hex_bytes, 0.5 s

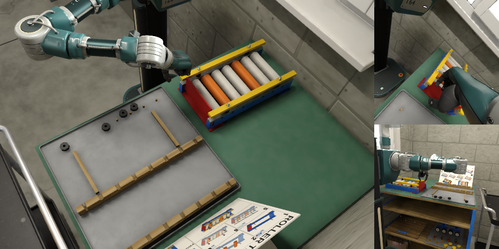R 6 870 714, 2 100 0, 75 -1 66, 20, tips 15 22 124, 16 71 125, 7 43 74, -10 40 66, -21 39 60. Base. Camera 1013, 5 86 51, 100 -5 0

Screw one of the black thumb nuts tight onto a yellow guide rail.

90C5AD81C7F4806373CC5800800800800800800800800800800800800800800800800800800
